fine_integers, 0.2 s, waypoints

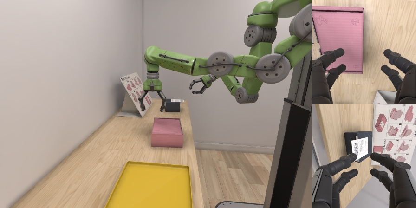R 379 -504 164, 82 1 -57, 57 1 82, 25, tips 18 -21 146, 18 21 147, -18 21 146, -18 -21 146. L 614 -8 156, 0 0 -100, 100 7 0, 76, tips 19 46 146, 18 -46 146, -18 -46 147, -18 46 146. Base. Camera 497 867 418, 11 -96 -26, -99 -12 1
37938,-50388,16403,16330,16572,8622,2549,1846,-2083,14629,1842,2066,14672,-1842,2087,14630,-1842,-2099,14647,61439,-784,15648,21409,22973,25,7597,1882,4593,14633,1842,-4604,14618,-1842,-4598,14653,-1842,4570,14635,0,0,0

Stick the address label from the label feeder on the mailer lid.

38433,-50428,15054,15984,16216,8980,2519,1846,-2086,14628,1842,2073,14668,-1842,2082,14635,-1842,-2157,14609,61445,-771,15644,21407,22970,19,7023,1882,4143,14633,1842,-4104,14618,-1842,-4148,14653,-1842,4070,14635,-4,23,0
